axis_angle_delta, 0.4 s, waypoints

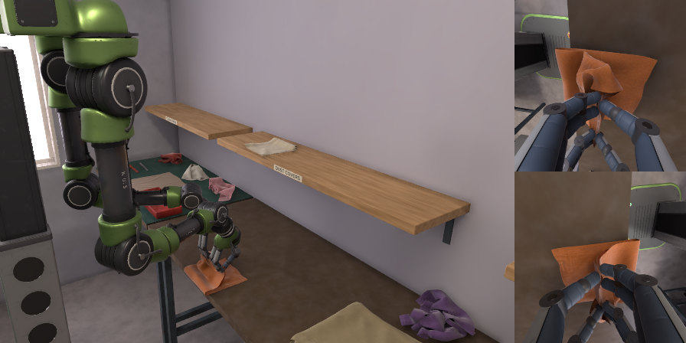R 435 -34 853, -9 18 -98, -100 0 9, 0, tips 0 -8 144, 12 8 145, -12 8 145. L 437 45 854, -9 -18 -98, 100 0 -9, 0, tips 0 7 144, 12 -7 146, -12 -8 146. Base. Camera -126 -1083 1607, 52 79 -33, 83 -55 0

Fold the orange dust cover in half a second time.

right position: 0.9 -0.1 -1.2; rotation: -0.30 -0.55 -0.78 0.1; gripper: 0.0; thumb: 0.0 1.0 -0.5; index: 0.0 -0.8 -0.3; middle: 0.0 -0.8 -0.3
left position: 0.9 -0.1 -1.2; rotation: 0.40 -0.63 0.67 0.1; thumb: 0.0 -1.2 -0.6; index: 0.0 0.8 -0.3; middle: 0.0 1.0 -0.4
base: 0.1 -0.1 0.0
